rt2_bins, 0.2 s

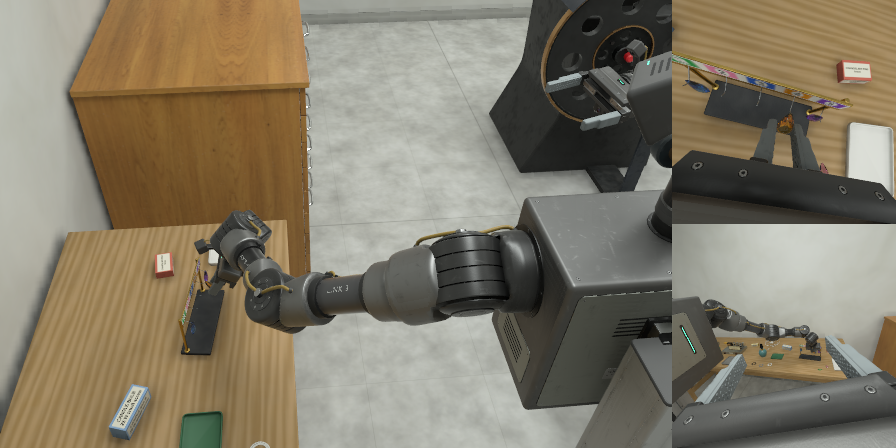R 480 -45 573, -24 97 -7, 96 24 12, 110. L 522 690 90, 8 48 -87, 100 -8 4, 21. Camera -502 503 1184, 74 -8 -67, -10 -100 1

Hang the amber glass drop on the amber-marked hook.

0 128 128 128 128 128 128 0 129 129 127 128 128 128 218
